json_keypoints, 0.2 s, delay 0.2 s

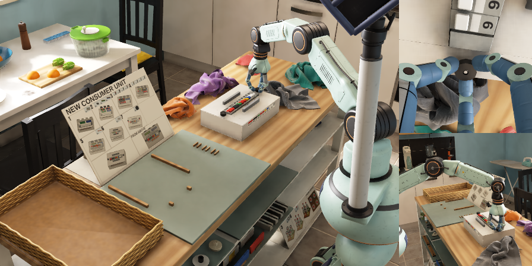R 566 -334 95, 0 0 -100, 92 -39 0, 18, tips 0 -17 146, 16 8 146, -15 9 146. Base. Camera -331 1342 1074, 49 -68 -54, -81 -59 0
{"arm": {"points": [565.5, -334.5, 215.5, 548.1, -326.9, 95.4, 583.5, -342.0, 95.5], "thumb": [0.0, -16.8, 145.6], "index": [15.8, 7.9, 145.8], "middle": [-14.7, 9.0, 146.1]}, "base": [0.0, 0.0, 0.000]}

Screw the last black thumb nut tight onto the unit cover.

{"arm": {"points": [566.2, -335.0, 217.7, 556.7, -328.6, 97.7, 576.3, -341.4, 97.7], "thumb": [0.0, 3.5, 134.5], "index": [-11.4, -4.4, 126.8], "middle": [12.3, -8.0, 126.1]}, "base": [0.0, -0.1, 0.000]}
